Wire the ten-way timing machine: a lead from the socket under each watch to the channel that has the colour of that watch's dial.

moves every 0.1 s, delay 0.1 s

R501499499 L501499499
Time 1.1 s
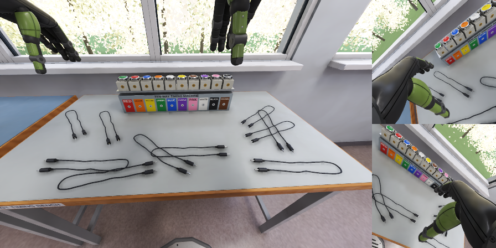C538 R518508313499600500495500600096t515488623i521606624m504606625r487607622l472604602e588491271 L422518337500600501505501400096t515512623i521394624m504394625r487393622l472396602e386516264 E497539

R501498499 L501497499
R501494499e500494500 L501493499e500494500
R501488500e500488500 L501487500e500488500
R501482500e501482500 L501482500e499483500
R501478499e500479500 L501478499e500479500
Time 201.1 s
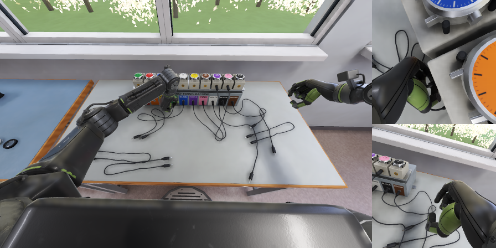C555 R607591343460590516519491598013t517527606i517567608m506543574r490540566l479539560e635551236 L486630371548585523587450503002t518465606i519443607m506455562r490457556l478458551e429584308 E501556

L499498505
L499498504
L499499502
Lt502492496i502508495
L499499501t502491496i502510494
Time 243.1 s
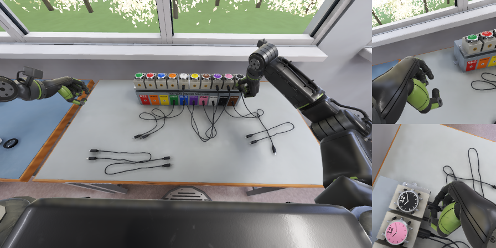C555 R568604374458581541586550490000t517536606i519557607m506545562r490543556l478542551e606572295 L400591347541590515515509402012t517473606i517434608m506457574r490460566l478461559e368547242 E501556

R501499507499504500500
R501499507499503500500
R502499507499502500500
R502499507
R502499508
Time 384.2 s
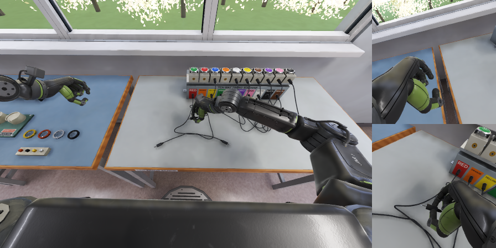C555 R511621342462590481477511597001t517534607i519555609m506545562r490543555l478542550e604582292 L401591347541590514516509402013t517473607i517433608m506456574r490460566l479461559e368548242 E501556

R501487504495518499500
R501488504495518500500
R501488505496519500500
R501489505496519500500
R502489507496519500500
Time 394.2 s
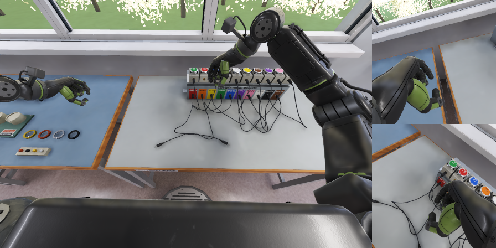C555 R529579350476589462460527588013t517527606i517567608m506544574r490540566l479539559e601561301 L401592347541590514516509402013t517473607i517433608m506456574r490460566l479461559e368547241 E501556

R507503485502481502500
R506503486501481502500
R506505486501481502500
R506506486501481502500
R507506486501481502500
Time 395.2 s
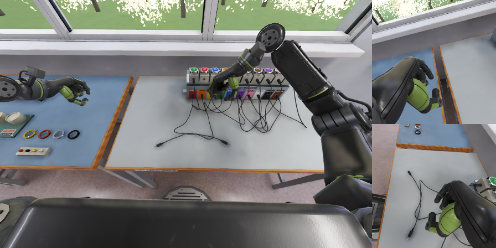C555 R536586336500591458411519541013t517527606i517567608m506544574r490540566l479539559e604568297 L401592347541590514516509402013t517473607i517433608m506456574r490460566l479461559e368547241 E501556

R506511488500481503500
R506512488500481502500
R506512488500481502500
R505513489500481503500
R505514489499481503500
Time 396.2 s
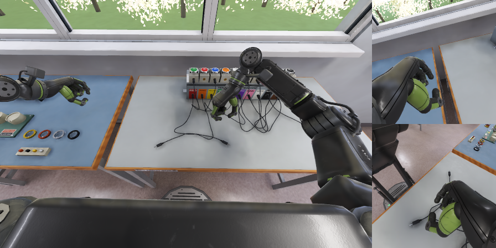C555 R541602326521591463405510472013t517527606i517567608m506544574r490540566l479539559e601572298 L401592347541590514516509402013t517473607i517433608m506456574r490460566l479461559e368547241 E501556

R504517493499483502500e495496505
R503511495499489501500e496497504
R502503498500496501500
R501499499
hold
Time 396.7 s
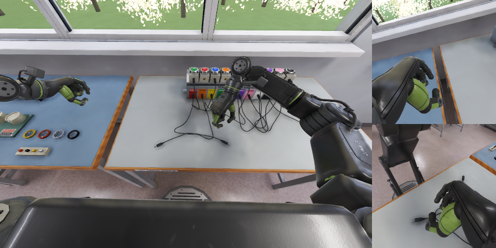C555 R543608324525591467412507453013t517527606i517567608m506544574r490540566l479539559e600571299 L401591347541590514516509402013t517473607i517433608m506456574r490460566l479461559e368547241 E501556

hold
hold
R502509497499492500500e495500503
R504518495499484501500e492497506
R504522494499481502500e491493508
R503523495498481502500e489495508
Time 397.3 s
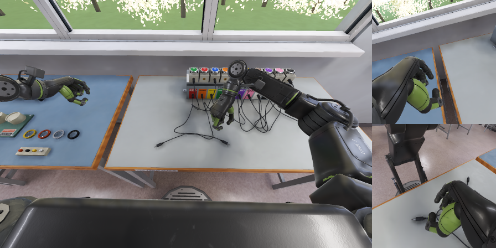C555 R544612323529591469418507443013t517527606i517567608m506544574r490540566l479539559e598570301 L401591347541590514516509402013t517473607i517433608m506456574r490460566l479461559e368547241 E501556

R503525496498482501500e486501508
R503526497498483501500e485503507
R503526497499485501500e486505506
R503524498499489501500
R502519498500493501500
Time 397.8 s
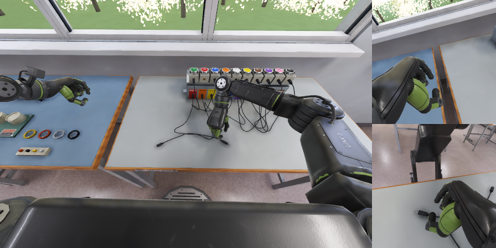C555 R545626322535591476440502420013t517527606i517567608m506544574r490540566l479539559e592571304 L401592347541590514516509402013t517473607i517433608m506456574r490460566l479461559e368547241 E501556

R501513498
R501507499500499500500
hold
hold
hold
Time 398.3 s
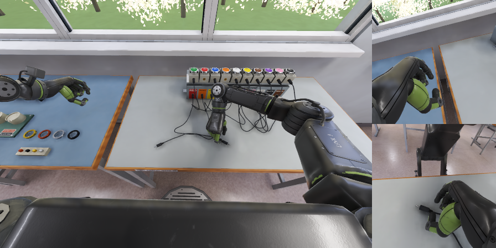C555 R545633322536591478446501416013t517527606i517567608m506544574r490540566l479539559e589574305 L401592347541590514516509402013t517473607i517433608m506456574r490460566l479461559e368547241 E501556

R501499498
R502500498
R503501498
R504502497
R504503496
R505503496
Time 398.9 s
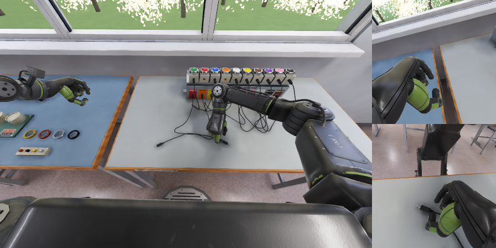C555 R546634321536591478446502416013t517527606i517567608m506544574r490540566l479539559e590574304 L401592347541590514516509402013t517473607i517433608m506456574r490460566l479461559e368547241 E501556

R505502497
R505502497
R504503496
R504503496
R504503497
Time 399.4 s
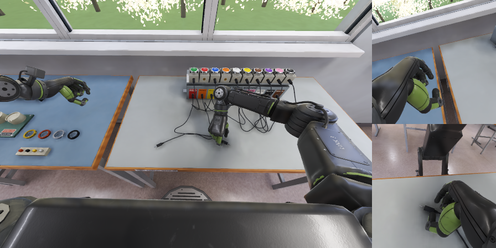C555 R548635320536591478446502416013t517527606i517567608m506544574r490540566l479539559e592575303 L401592347541590514516509402013t517473607i517433608m506456574r490460566l479461559e368547241 E501556

R504503497501499500500
R503503498
R502504498
R502505499
R501505499
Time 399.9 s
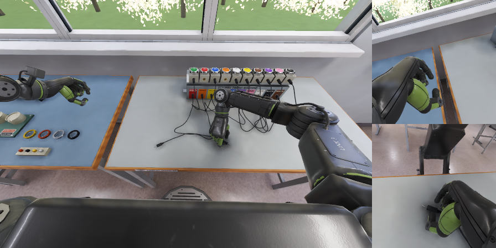C555 R549638319537591479446502416013t517527606i517567608m506544574r490540566l479539559e593576302 L401592347541590514516509402013t517473607i517433608m506456574r490460566l479461559e368547241 E501556

R501505499
R501505499
R500505499
R500505499
R501504499
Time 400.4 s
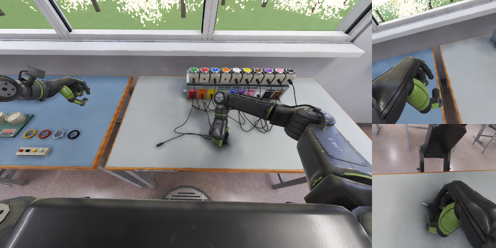C555 R550641319537591479446502416013t517527606i517567608m506544574r490540566l479539559e592577302 L401592347541590514516509402013t517473607i517433608m506456574r490460566l479461559e368547241 E501556

R501499499
hold
hold
hold
hold
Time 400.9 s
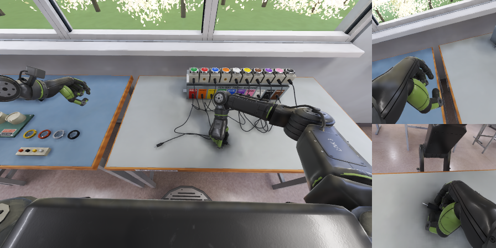C555 R550641319537591479446502416013t517527606i517567607m506544574r490540566l479539559e592577302 L401592347541590514516509402013t517473607i517433608m506456574r490460566l479461559e368548242 E501556

hold
R501500499t500505500i500495500
R501501499
hold
Ri500496500
Ri501496501
Rt500501500i501496501
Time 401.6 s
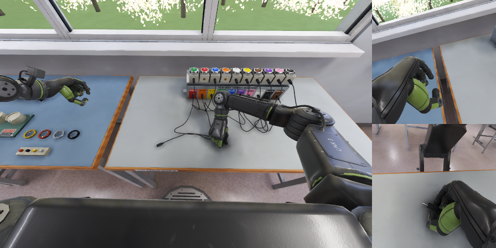C555 R550641319537591479446502416006t518532606i518561607m506544574r490540566l479539559e592577302 L401592347541590514516509402013t517473607i517433608m506456574r490460566l479461559e368548242 E501556

Rt500503500i501496501
Rt500503500i500495500
Rt500501499i500498499
Rt501508495i501492495m500500498r500501498l500501499
Rt502514492i503488492m500500497r500500497l501500497
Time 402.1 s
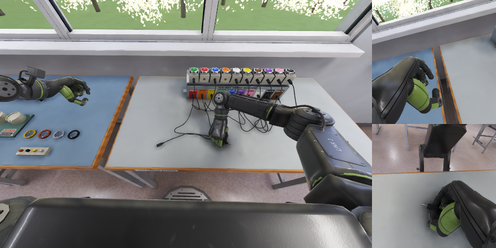C555 R550641319537591479446502416003t518533606i519558608m506544574r490540566l479539559e592577302 L401592347541590514516509402013t517473607i517433608m506456574r490460566l479461559e368548242 E501556

Rt502516491i503486491m500500497
Rt501512495i502489495m500500497r500500497l501501497
Rm500500497r500500497l501500498
Rt502514493i503487493m500500497l500500498
Rt502516491i503486491m500500497r500500497l500500498
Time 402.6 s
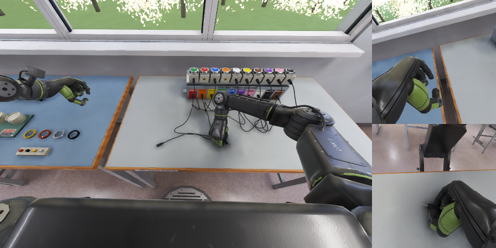C555 R550641319537591479446502416000t518535606i519556607m507544569r490540561l479540555e592577302 L401592347541590514516509402013t517473607i517433608m506456574r490460566l479461559e368548242 E501556

R501499499m500500497l500500498
R501494500m500500497r500501497l500501498
R501486500500501500500t502514493i503487493m500500497l500501498
R501476500500503500500t501509496i501491496m500500497r500501498
R501469500500506500500t501506497i501494497r499501498
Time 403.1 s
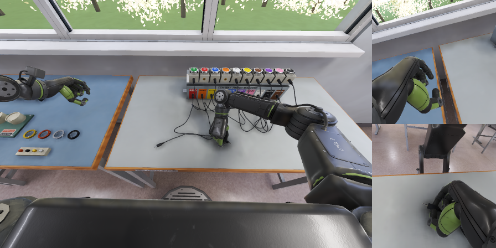C555 R549637319536591479445502416000t518535606i519557607m507544565r491541558l479540552e593576302 L401592347541590514516509402013t517473607i517433608m506456574r490460566l479461559e368548241 E501556

R501465501500510500500m500501498l500501499
R501465502500513500500r499501499
R501468503500516500500r500502499
R500470503500519500500e514486495
R500473504500520500500e514486494
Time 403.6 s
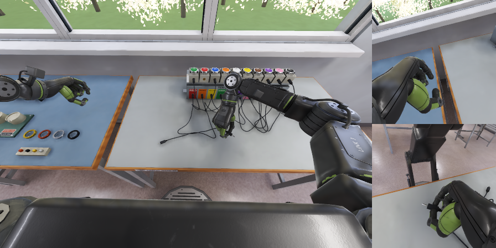C555 R549620320531591471428503431001t518535606i519557607m507545562r490543556l478542551e599570300 L401592347541590514516509402013t517473607i517433608m506456574r490460566l479461559e368547241 E501556

R500473504500520500500
R500475505500519501500
R499476505500519501500
R499477505500519500500
R500478506500519500500
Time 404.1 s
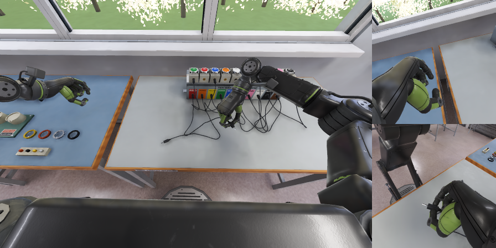C555 R548607323518591462408502461001t518535606i519557607m507545562r490543556l478542551e606564296 L401592347541590514516509402013t517473607i517433608m506456574r490460566l479461559e368547241 E501556

R499479506500520500500
R499480506500520500500
R499481506500519500500e511491491
R499481506500519500500e511489491
R499483507501519500500
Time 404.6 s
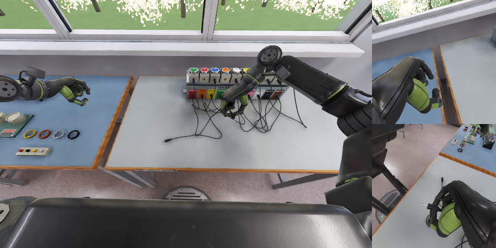C555 R546596326504591458400502496001t518535606i519557607m507545562r490543556l478542551e612560292 L401592347541590514516509402013t517473607i517433608m506456574r490460566l479461559e368547241 E501556

R499484507501519500500
R498484507500520500500
R498486507500519500500
R498487508500519500500
R498487508500519500500
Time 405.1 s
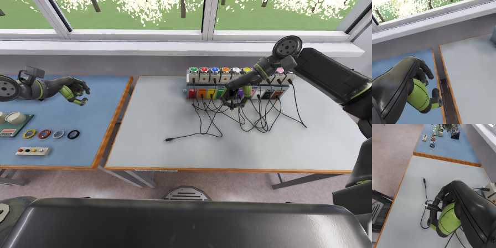C555 R544588331489591460405503532001t518535606i519557607m507545562r490543556l478542551e617556287 L401591347541590514516509402013t517473607i517433608m506456574r490460566l479461559e368547241 E501556

R498488508501520500500
R497489508501520500500
R497490508500519500500
R497491508500519500500e504491495
R497492508500519500500e504489495
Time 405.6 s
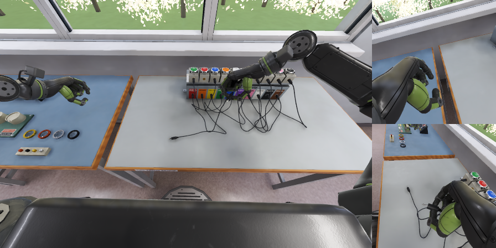C555 R542582336476591466423503563001t518535606i519557607m507545562r490543556l478542551e621553283 L401591347541590514516509402013t517473607i517433608m506456574r490460566l479461559e367548242 E501556

R497492509501520500500e504492495
R497494509501520500500
R497495508500519500500
R497495508500519500500
R497496509500520499500
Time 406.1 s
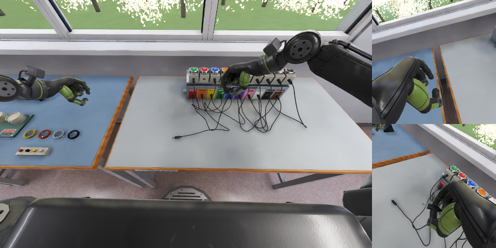C555 R539579342466591477450503587001t518535606i519557607m507545562r490543556l478542551e623549280 L401592347541590514516509402013t517473607i517433608m506456574r490460566l479461559e367548242 E501556

R497496509500520499500
R496497509500519500500
R496498509500519500500
R496499509500520500500
R496501509500520500500
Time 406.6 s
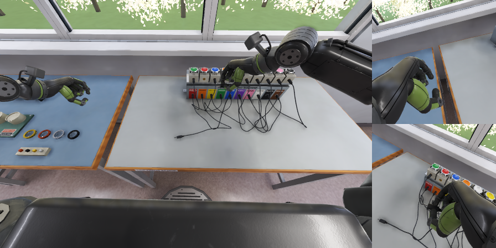C555 R537578348460591491484503599001t518535606i519557607m507545562r490543556l478542551e621546282 L401592347541590514516509402013t517473607i517433608m506456574r490460566l479461559e368548242 E501556

R496501509500519500500e491493511
R496501509500520500500
R496502510500520499500
R496504509500520499500
R496504509500520500500
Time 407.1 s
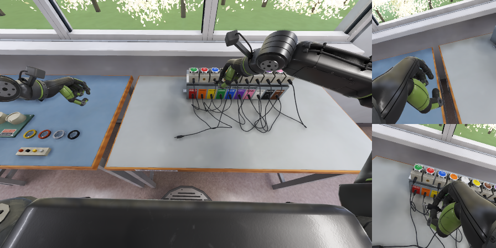C555 R534580354460592505520503598001t518535606i519557607m507545562r490543556l478542551e616544288 L401592347541590514516509402013t517473607i517433608m506456574r490460566l479461559e368548242 E501556

R496504509500519500500
R497505509500519500500
R497506509500519500500
R497507509500520500500e479497517
R496508509500520499500
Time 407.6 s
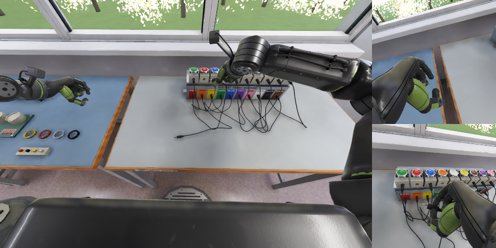C555 R532583360464592518553504585001t518535606i519557607m507545562r490543556l478542551e607544297 L401592347541590514516509402013t517473607i517433608m506456574r490460566l479461559e368548241 E501556

R496508509500520499500
R496509509500519500500
R497509509500519500500
R497510509500519500500
R497511509500519500500
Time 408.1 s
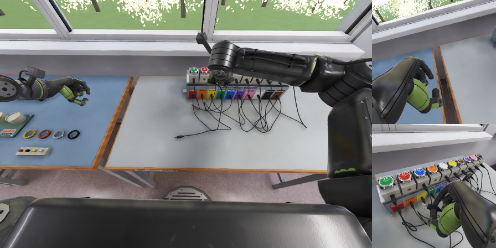C555 R530588366474592529580504560001t518535606i519557607m507545562r490543556l478542551e594544306 L401592347541590514516509402013t517473607i517433608m506456574r490460566l479461559e368547241 E501556

R497512509500519500500e473504512
R497512508500519499500
R497512508500520499500
R497514508500520500500
R497514509500519500500
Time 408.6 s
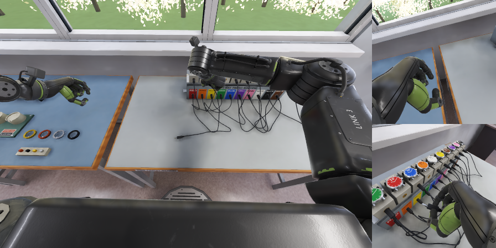C555 R529595372486592537596503527001t518535606i519557607m507545562r490543556l478542551e580548312 L401592347541590514516509402013t517473607i517433608m506456574r490460566l479461559e368547241 E501556

R498513509501517500500
R499508505501511500500
hold
hold
hold
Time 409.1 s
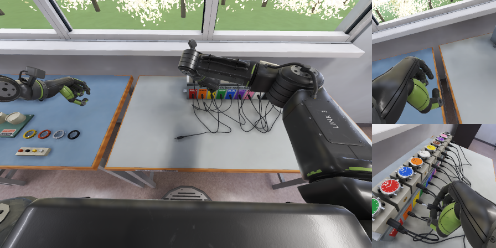C555 R528600375494592539600503507001t518535606i519557607m507545562r490543556l478542551e570552314 L401592347541590514516509402013t517473607i517433608m506456574r490460566l479461559e368547241 E501556

hold
hold
R500505505500504500500 Le500507501
R500509510500508500500
R499509510500508500500
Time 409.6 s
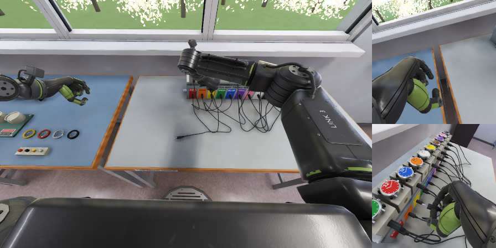C555 R528601377496592539600503504001t518535606i519557607m507545562r490543556l478542551e568551315 L401591347541590514516509402013t517473607i517433608m506456574r490460566l479461559e368547241 E501556

R500503508
R501502504
R502500500
R502499499500501501500t500506498i502493496
hold
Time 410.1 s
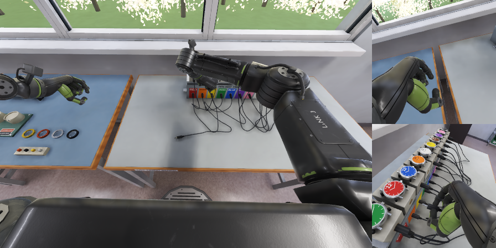C555 R528603380498592539600503498001t518535606i519557607m507545562r490543556l478542551e563554315 L401590347541590514516509402013t517473607i517433608m506456574r490460566l479461559e368547241 E501556

R500499499500500500500
R500499498
hold
hold
R501499502500503500500
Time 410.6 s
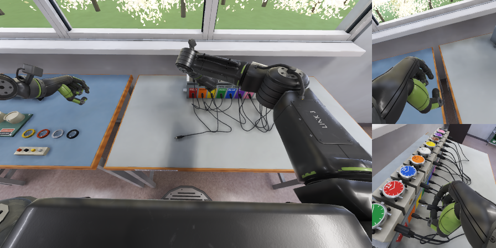C555 R528603380498592539600504498002t517534606i520556607m507545562r490543556l478542551e563554315 L401590347541590514516509402013t517473607i517433608m506456574r490460566l479461559e368547241 E501556

R500499505500506500500
R498500508500508500500
R497501510500509500500
R499500509501507500500
R500499507501504500500
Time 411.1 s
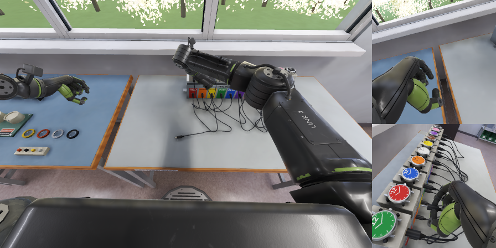C555 R527603384502592539599504485002t517534606i520556607m507545562r490543556l478542551e555554315 L401590347541590514516509402013t517473607i517433608m506456574r490460566l479461559e368547241 E501556

R502499506t502507497
R502499505
R501499504
R501499503
Rt502508496i500493496
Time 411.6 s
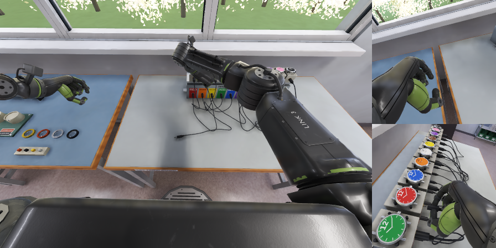C555 R527603387503592539599504483001t517534606i520556607m507545562r490543556l478542551e550554315 L401590347541590514516509402013t517473607i517433608m506456574r490460566l479461559e368547241 E501556

Rt503510495i500491495
Rt503511494i501490494
Rt504513493i503489493
R502499501t504517490i503485490m500500501
R502499503500501500500t505524484i505479484
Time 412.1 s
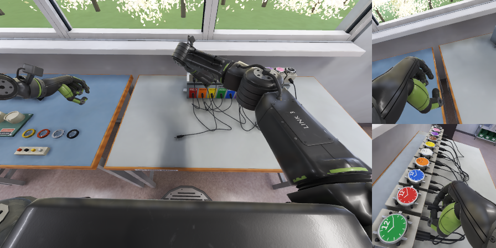C555 R527603388503592539599503484001t516535606i519556607m507545562r490543556l478542551e549555315 L401590347541590514516509402013t517473607i517433608m506456574r490460566l479461559e368547241 E501556

R502499505500502500500t505525483
R502499506500502500500t505526483i505477483
R503499505500502500500t506526483
R503499505501502500500m500500499
R503499506501502500500
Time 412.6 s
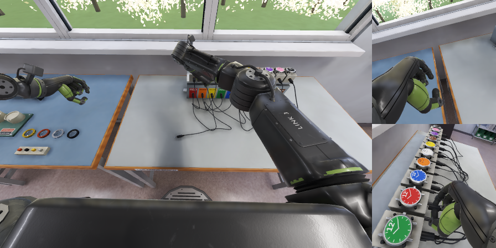C555 R527603390505592538598503481000t515536606i519557607m507545563r490543556l478542551e544555315 L401590347541590514516509402013t517473607i517433608m506456574r490460566l479461559e368548242 E501556

R503499506
hold
R503499505
R503499504
R503499504
